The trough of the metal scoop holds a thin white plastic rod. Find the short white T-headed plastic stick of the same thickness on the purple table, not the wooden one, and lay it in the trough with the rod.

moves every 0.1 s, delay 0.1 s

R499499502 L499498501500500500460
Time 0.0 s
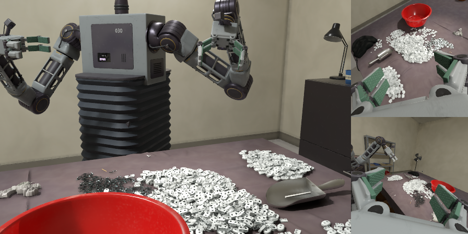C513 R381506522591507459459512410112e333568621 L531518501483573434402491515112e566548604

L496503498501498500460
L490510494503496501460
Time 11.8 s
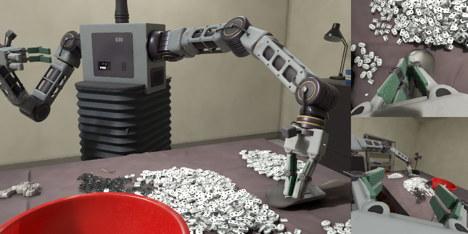C513 R381515522591507459459512410112e333578621 L566586425474592471424500565008e551498532

hold
L498497503
hold
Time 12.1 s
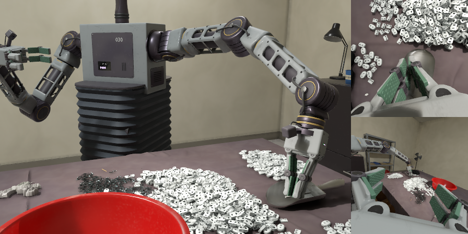C513 R381515522591507459459512410112e333578621 L566586425474592471424500565008e551498532

hold
hold
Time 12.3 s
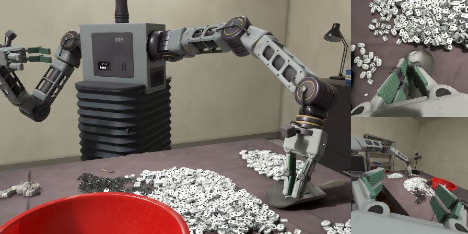C513 R381515522591507459459512410112e333578621 L566586425474592471424500565008e552497533

L499497502500500500507
L499497502
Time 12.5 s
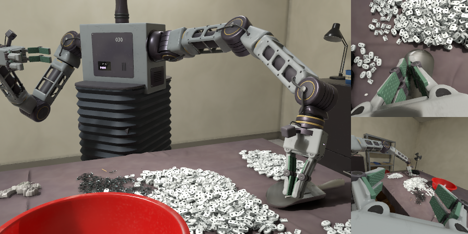C513 R381515522591507459459512410112e333578621 L566586425474592471424500565008e552497533

hold
hold
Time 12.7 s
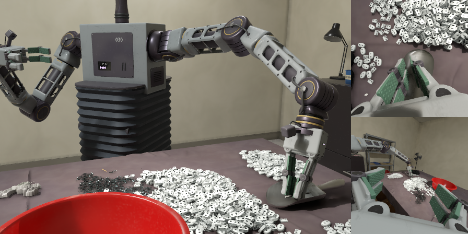C513 R381515522591507459459512410112e333578621 L566586425474592471424500565015e552497532

L499494502
L499489502
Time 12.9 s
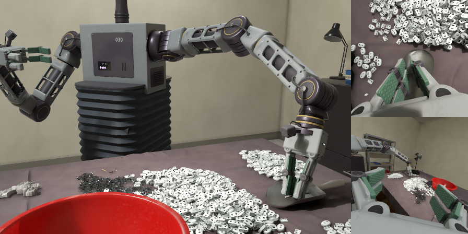C513 R381515522591507459459512410112e333578621 L566586425474592471424499565015e552497532

L499480503
L499470505
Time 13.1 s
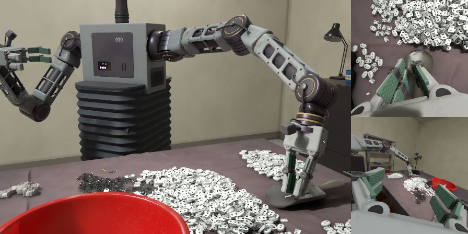C513 R381515522591507459459512410112e333578621 L566584425474592471424500565015e552496533

L497464507500500500540
L496463509500500500540e511487515
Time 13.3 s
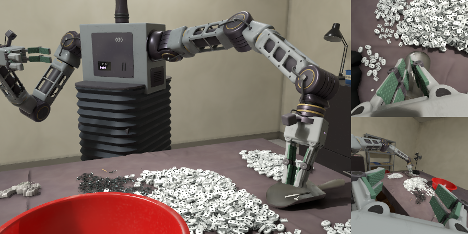C513 R381515522591507459459512410112e333578621 L566577426474592471424500565015e554493535

L495464510500500500540e515495517
L496467512500500500540e517501519
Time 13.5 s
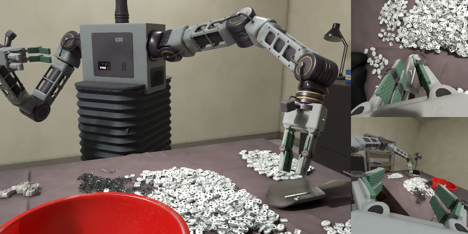C513 R381515522591507459459512410112e333578621 L565570427474592471424500565035e556490538

L495471514500500500540e517504519
L493474515501500500540e515507518
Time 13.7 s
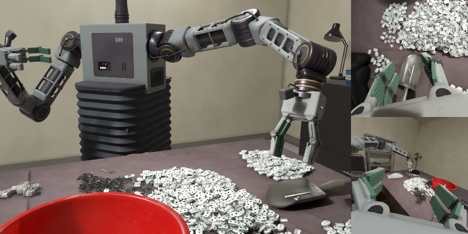C513 R381515522591507459459512410112e333578621 L565564429475592470424500565073e561490543

L493478514501500500530e512509515
L494483513
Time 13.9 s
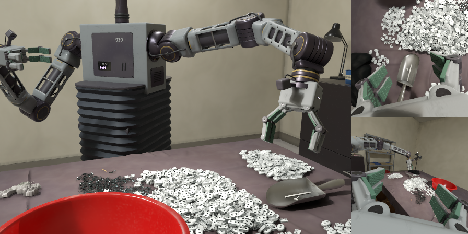C513 R381515522591507459459512410112e333578621 L563559432475592471424500565109e565492548

L496491510
hold
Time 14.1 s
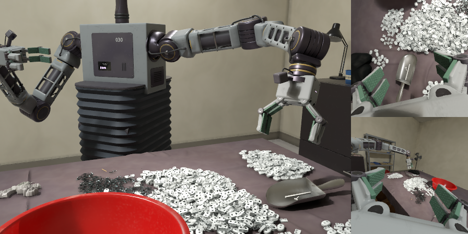C513 R381515522591507459459512410112e333578621 L562556434475592471424500565111e567494551

L499498503500500500500
hold
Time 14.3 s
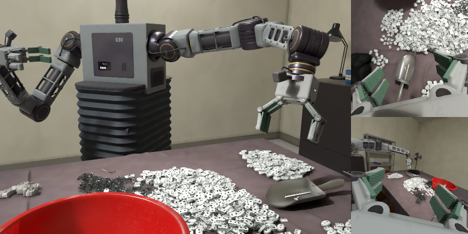C513 R381515522591507459459512410112e333578621 L562556434475592471424500565111e568495552

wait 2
L500498503
hold
L500498504
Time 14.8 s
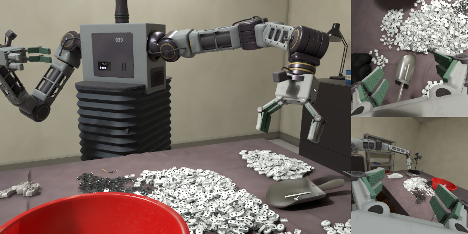C513 R381515522591507459459512410112e333578621 L562556434475592471424500565111e568495552

L500498504
hold
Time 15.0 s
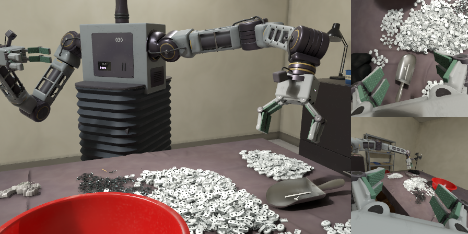C513 R381515522591507459459512410112e333578621 L562556434475592471424500565111e568495552

hold
hold
